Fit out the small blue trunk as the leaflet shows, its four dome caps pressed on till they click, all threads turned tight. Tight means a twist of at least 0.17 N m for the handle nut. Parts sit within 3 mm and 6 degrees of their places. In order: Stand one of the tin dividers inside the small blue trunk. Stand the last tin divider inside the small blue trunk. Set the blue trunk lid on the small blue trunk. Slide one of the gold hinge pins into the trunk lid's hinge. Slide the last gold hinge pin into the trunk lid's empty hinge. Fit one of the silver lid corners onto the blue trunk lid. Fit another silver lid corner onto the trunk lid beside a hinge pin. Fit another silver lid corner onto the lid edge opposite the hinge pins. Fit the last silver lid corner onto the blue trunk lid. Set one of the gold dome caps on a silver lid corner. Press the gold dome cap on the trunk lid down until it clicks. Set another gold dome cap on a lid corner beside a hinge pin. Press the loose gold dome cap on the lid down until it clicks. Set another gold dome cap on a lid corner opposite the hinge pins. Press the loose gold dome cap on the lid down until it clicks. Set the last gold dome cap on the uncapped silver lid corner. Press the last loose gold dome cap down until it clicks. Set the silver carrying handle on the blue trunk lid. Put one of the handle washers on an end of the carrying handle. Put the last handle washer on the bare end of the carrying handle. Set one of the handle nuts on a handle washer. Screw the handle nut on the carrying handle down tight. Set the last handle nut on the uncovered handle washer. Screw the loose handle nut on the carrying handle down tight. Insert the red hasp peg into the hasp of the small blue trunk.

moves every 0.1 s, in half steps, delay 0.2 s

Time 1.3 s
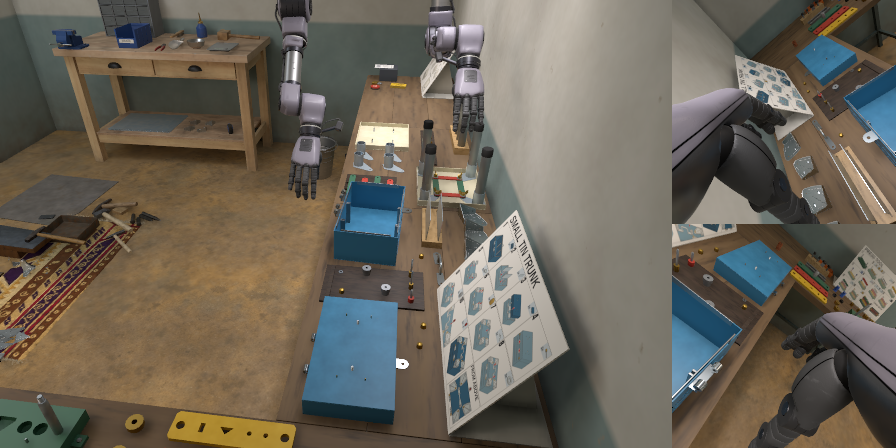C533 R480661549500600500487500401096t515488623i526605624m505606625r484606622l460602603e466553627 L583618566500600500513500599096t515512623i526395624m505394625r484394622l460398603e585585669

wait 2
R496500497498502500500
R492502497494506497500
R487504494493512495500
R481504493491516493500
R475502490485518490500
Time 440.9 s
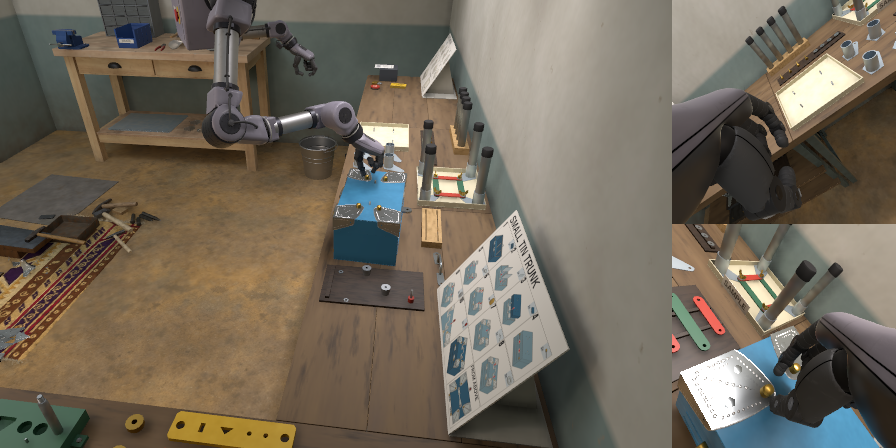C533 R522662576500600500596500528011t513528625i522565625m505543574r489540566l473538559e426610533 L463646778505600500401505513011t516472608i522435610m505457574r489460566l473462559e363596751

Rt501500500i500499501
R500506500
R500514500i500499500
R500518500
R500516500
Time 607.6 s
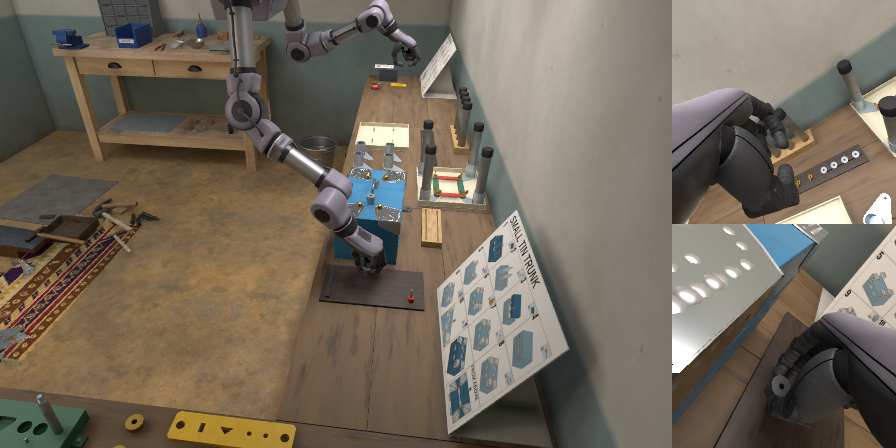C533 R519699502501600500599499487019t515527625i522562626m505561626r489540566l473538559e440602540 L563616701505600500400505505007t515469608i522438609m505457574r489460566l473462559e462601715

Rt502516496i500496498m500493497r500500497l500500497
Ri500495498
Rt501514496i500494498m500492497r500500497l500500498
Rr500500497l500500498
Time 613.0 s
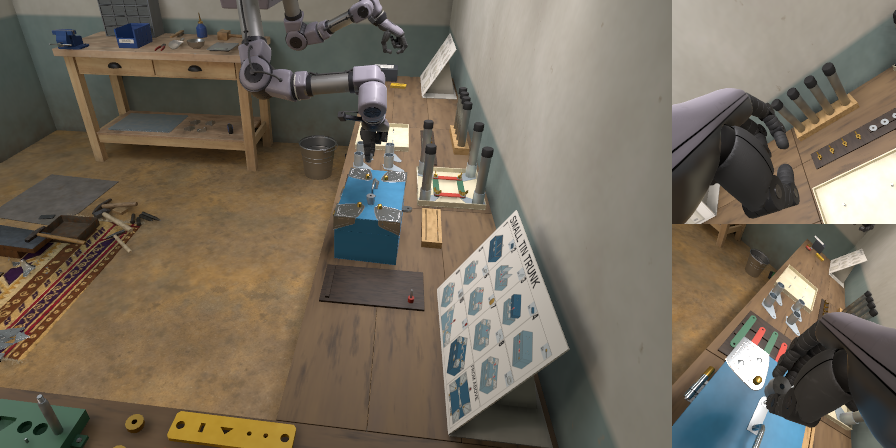C533 R525646569501600500506500600017t515529624i522561625m505561626r488543556l472540550e457591577 L557616752505600500400505505007t515469608i522438609m505457574r489460566l473462559e457601766

R514550510498480500500
R491542507
R484528502
R496508501498500500500t500515496i499493498m500491496
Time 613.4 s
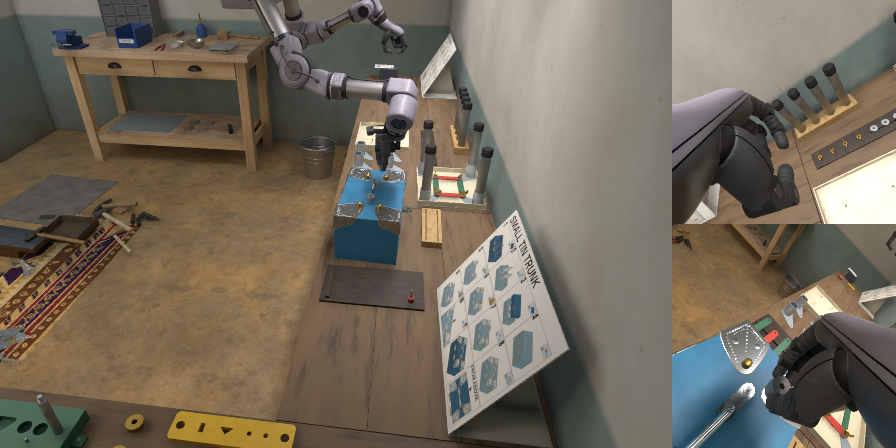C533 R531656572501600501484499599016t516530624i522561625m505561626r488543556l472540550e471590585 L557616752505600500400505505007t515469608i522438609m505457574r489460566l473462559e457601767

Rt500513496i500494498
Rt500513497m500492497
hold
hold
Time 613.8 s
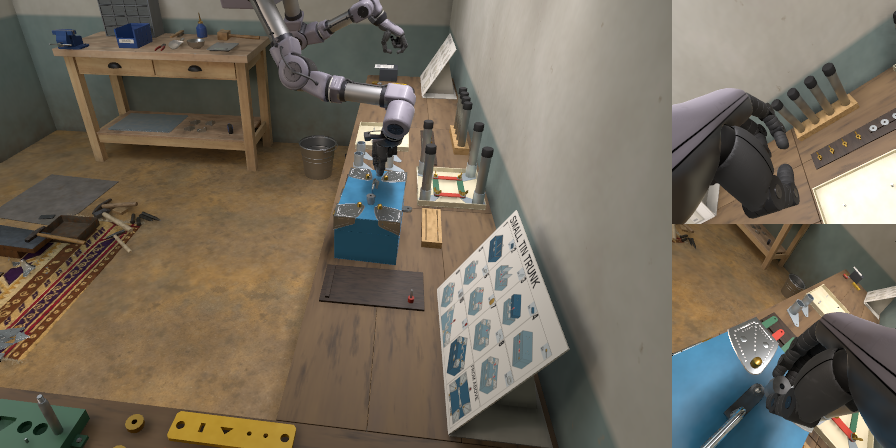C533 R530658572500600500484500599017t515529624i522561625m505561626r488543556l472540550e470591585 L557616752505600500400505505007t515469608i522438609m505457574r489460566l473462559e457601767

R500500498
hold
hold
hold
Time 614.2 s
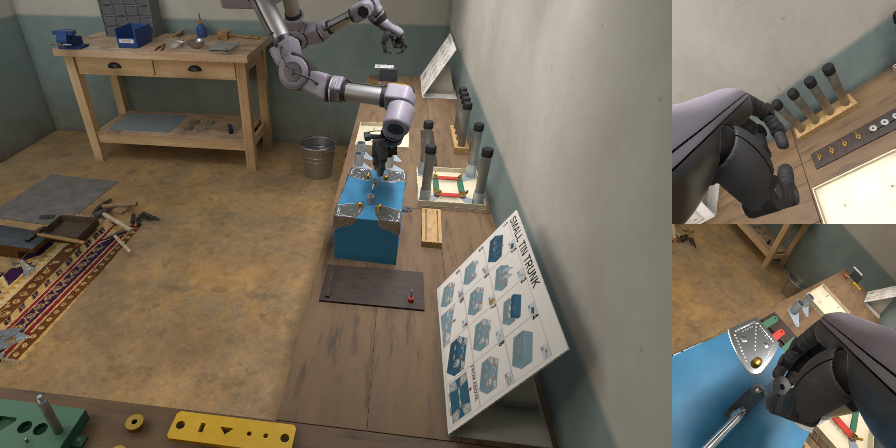C533 R530658572500600500484500599017t515529625i522561625m505561626r488543556l472540550e470591585 L557616752505600500400505505007t515469608i522438609m505457574r489460566l473462559e457601767

R496504501
R492510501
R488512502
R488512502
R494510501
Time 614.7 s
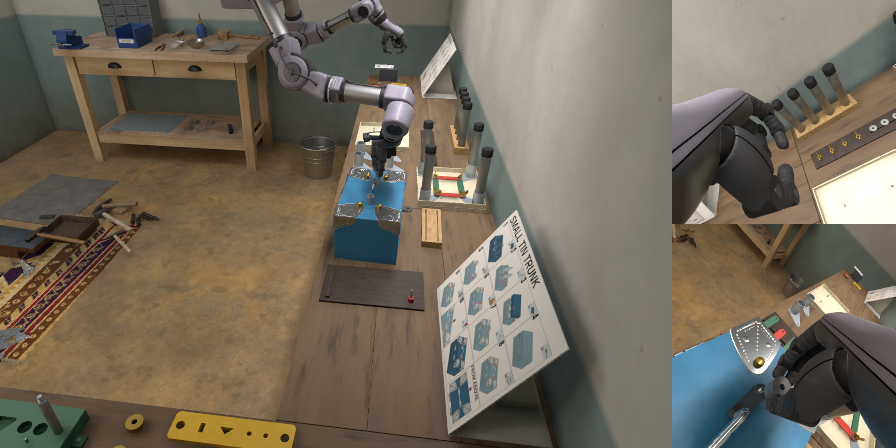C533 R529660572500600500484500599017t515529625i522561625m505561626r488543556l472540550e469591585 L557616752505600500400505505007t515469608i522438609m505457574r489460566l473462559e457601767

R498508500
R500506502
R500506500
R500504500
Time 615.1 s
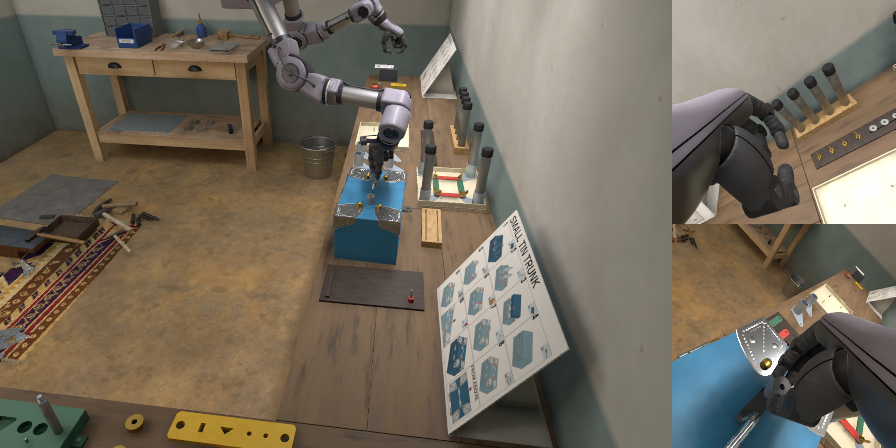C533 R528662572500600500484500599017t515529625i522561625m505561626r488543556l472540550e469592586 L557616752505600500400505505007t515469608i522438609m505457574r489460566l473462559e457601767

R502502500
Rt501516495m500491496
Rt501517495
Rt501519494i499492498m500490495
R502502502500504500500
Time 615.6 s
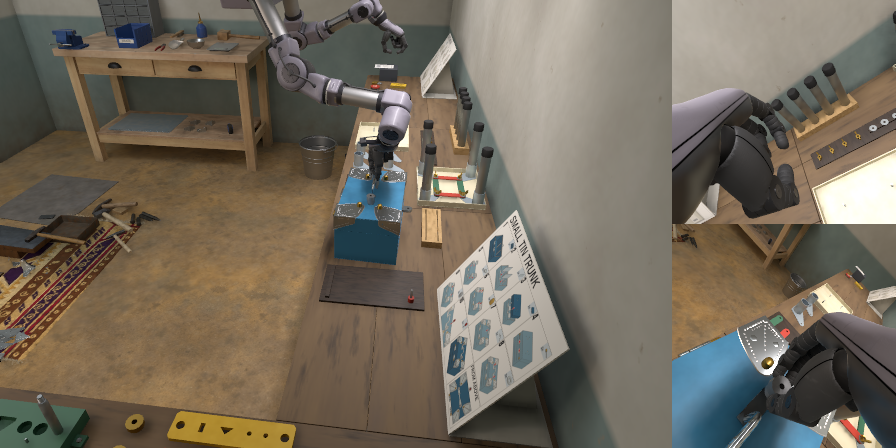C533 R528662572500600500484500599017t515529625i522561625m505561626r488543556l472540550e469592586 L557616752505600500400505505007t515469608i522438609m505457574r489460566l473462559e457601767

R502502502500522500500
R502502502500548500500
R502502502500578498500
R502502502500602498500
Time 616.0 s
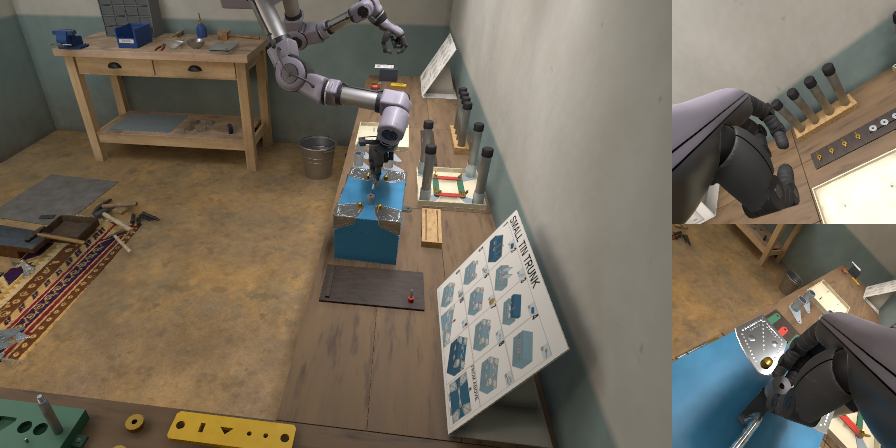C533 R528662572500600500495500600016t515529625i522561625m505561626r488543556l472540550e464593584 L557616752505600500400505505007t515469608i522438609m505457574r489460566l473462559e457601767

R502502500500610498500
R504502499502616498500
R504502499502616498500
R504502499500614498500
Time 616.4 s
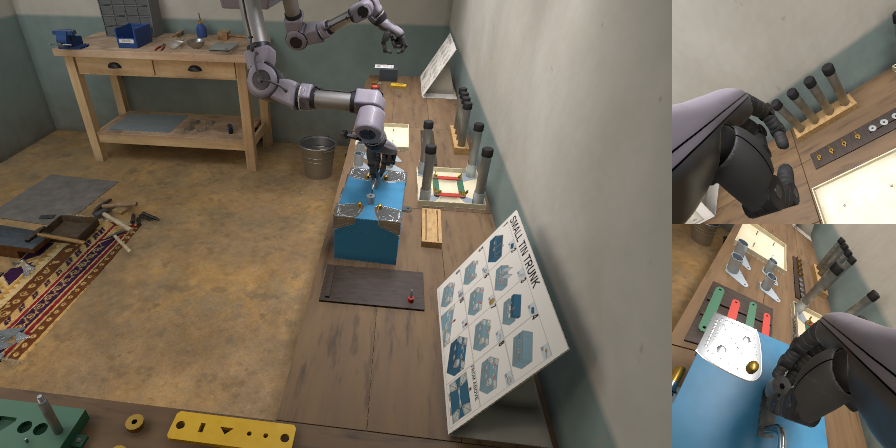C533 R528662572499600499564501577016t515529625i522561625m505561625r488543556l472540550e439598581 L557616752505600499400505505007t515469608i522438609m505457574r489460566l473462559e457601767

R504502499500614498500
R504502499500616498500
R502502498498616498500
R502502498498616498500
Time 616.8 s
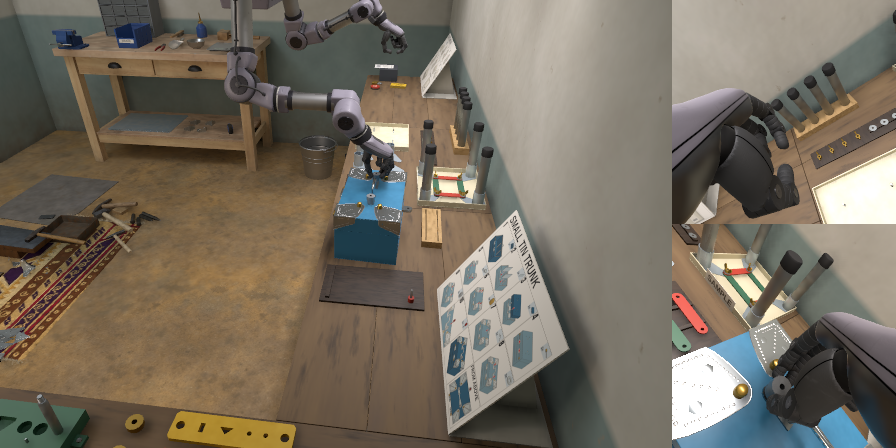C533 R528662572499600501600501503016t514529625i522560625m505560625r488543556l472540550e428604596 L557616752505600500400505505007t515469608i522438609m505457574r489460566l473462559e457601767

R502502498498612498500
R502502498496608501500
R502502498496590501500
R502500500498568500500
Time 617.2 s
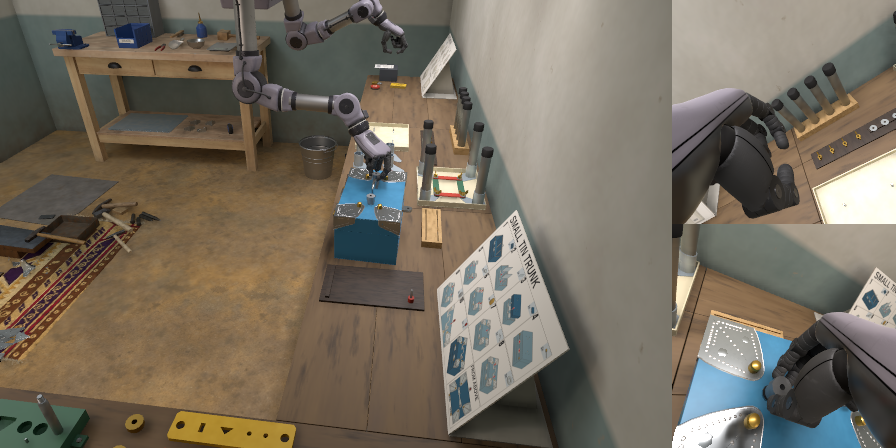C533 R529663572500600501569501427016t514529625i522560625m505560625r488543556l472540550e435608614 L557616752505600500400505505007t515469608i522438609m505457574r489460566l473462559e457601767

R500500500498536500500
hold
hold
Rt503515496i500496499m500493498
